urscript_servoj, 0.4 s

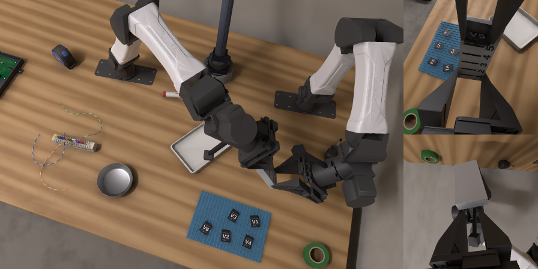R joints 49 28 73 26 56 -36, 366 170 187, 0 87 -49, -97 -11 -20, 23. L joints -10 4 119 49 46 81, 373 205 118, 22 -67 -71, -97 -6 -24, 43. Camera 668 43 908, -43 -5 -90, -19 98 3
servoj([0.8602, 0.4811, 1.2739, 0.4588, 0.9704, -0.6270]) # right
rq_move(176) # right
servoj([-0.1817, 0.0707, 2.0810, 0.8610, 0.8012, 1.4084]) # left
rq_move(108) # left

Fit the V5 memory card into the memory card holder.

servoj([0.8602, 0.4812, 1.2744, 0.4628, 0.9663, -0.6270]) # right
rq_move(131) # right
servoj([-0.1830, 0.0705, 2.0812, 0.8653, 0.7999, 1.4050]) # left
rq_move(142) # left
